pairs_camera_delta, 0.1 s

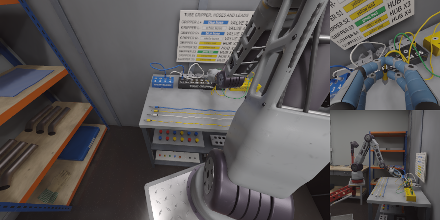R 287 -209 689, 7 -32 94, 90 43 8, 0, tips 18 -3 146, 18 6 146, -18 11 145, -18 -11 146. Camera 500, 0 -68 -74

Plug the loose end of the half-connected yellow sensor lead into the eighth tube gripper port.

position x=+42 y=-21 z=+16 rotation rx=+10.5 ry=+5.0 rz=-8.6 thumb thumb_x=+0 thumb_y=+29 thumb_z=-20 index index_x=+0 index_y=-40 index_z=-30 middle middle_x=+0 middle_y=-40 middle_z=-27 ring ring_x=+0 ring_y=+41 ring_z=-28
